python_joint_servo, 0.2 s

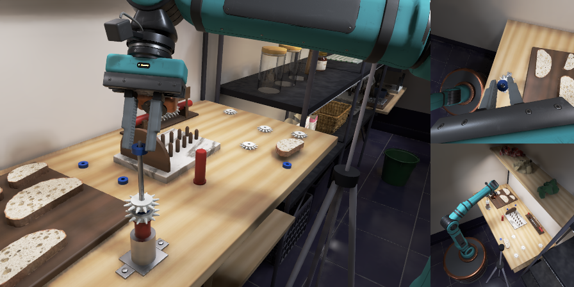R joints -10 -6 92 28 97 85, 551 190 222, -14 45 -88, 95 31 1, 23. Base. Camera 287 556 430, 34 -84 -42, -92 -40 6
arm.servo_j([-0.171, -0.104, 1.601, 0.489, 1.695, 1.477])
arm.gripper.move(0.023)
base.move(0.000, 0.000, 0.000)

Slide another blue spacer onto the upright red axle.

arm.servo_j([-0.171, -0.105, 1.612, 0.488, 1.687, 1.473])
arm.gripper.move(0.000)
